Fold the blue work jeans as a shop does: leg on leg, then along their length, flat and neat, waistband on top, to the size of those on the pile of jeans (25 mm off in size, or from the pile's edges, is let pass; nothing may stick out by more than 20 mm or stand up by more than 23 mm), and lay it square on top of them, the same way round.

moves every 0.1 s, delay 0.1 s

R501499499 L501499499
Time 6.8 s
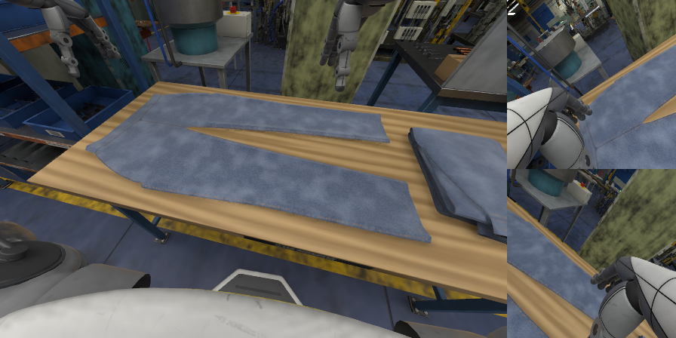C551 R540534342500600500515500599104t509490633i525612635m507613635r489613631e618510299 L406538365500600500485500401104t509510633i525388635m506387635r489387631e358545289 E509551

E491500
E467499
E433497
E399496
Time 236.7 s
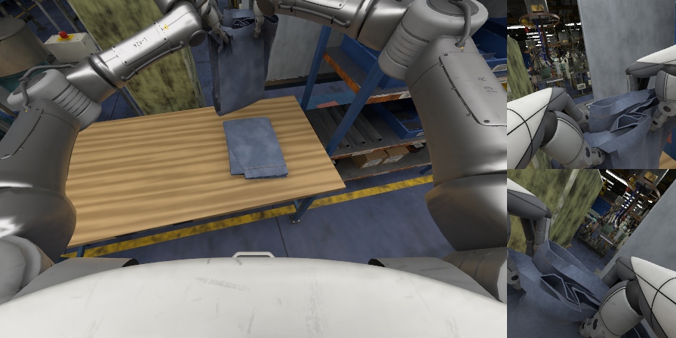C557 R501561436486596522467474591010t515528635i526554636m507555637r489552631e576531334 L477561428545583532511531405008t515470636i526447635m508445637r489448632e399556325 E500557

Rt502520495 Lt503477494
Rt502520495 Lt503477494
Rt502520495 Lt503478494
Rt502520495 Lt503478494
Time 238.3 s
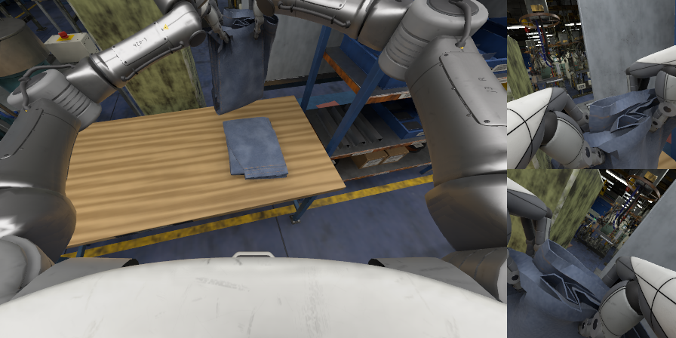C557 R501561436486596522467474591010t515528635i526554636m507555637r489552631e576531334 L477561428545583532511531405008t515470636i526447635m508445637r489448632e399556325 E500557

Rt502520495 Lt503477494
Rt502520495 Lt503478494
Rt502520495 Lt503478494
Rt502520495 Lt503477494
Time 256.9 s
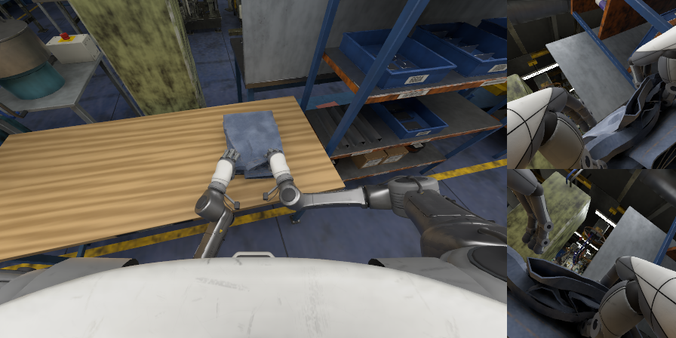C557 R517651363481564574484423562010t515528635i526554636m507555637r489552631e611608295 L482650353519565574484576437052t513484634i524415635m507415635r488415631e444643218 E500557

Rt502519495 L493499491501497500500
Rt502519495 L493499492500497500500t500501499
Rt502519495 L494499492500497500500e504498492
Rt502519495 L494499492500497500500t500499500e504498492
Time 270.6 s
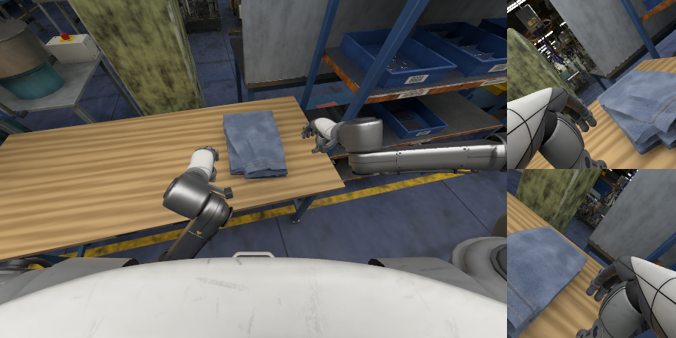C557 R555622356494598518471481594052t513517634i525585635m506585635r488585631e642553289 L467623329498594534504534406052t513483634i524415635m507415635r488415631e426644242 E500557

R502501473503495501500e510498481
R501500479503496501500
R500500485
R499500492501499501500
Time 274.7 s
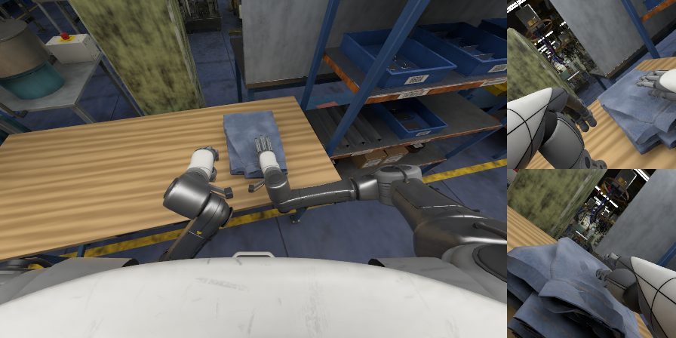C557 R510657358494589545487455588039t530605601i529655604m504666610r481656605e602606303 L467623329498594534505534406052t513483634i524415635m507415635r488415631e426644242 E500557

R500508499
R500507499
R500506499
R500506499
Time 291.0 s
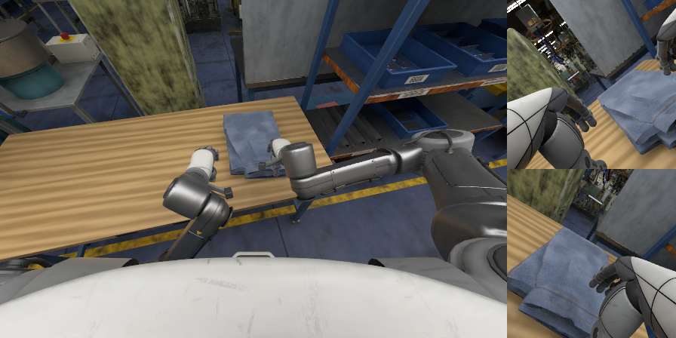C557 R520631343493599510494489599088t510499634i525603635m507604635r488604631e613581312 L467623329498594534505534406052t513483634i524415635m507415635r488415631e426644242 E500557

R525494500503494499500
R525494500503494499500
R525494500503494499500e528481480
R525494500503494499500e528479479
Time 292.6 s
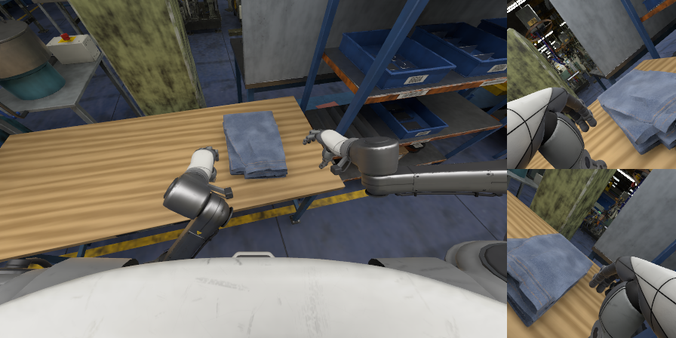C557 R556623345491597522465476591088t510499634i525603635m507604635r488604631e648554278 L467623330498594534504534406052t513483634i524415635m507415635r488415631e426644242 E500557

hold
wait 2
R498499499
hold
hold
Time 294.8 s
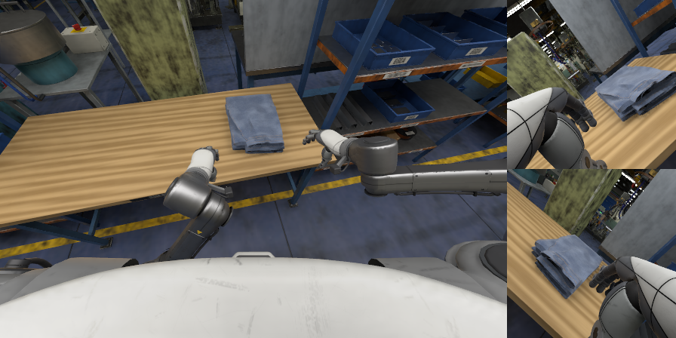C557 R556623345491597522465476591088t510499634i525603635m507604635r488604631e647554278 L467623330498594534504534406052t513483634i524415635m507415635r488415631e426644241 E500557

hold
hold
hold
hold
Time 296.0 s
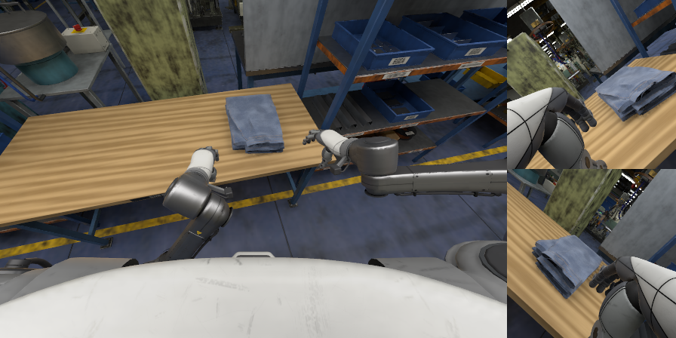C557 R556623345491597522465476591088t510499634i525603635m507604635r488604631e648554278 L467623329498594534505534406052t513483634i524415635m507415635r488415631e426644242 E500557

hold
hold
hold
hold
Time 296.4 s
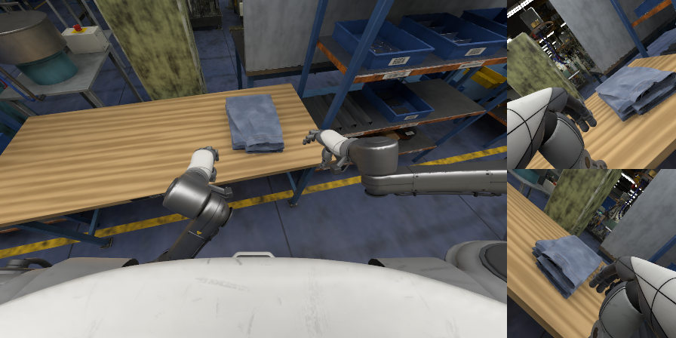C557 R556623345491597522465476591088t510499634i525603635m507604635r488604631e648554279 L467623329498594534505534406052t513483634i524415635m507415635r488415631e426644242 E500557

done
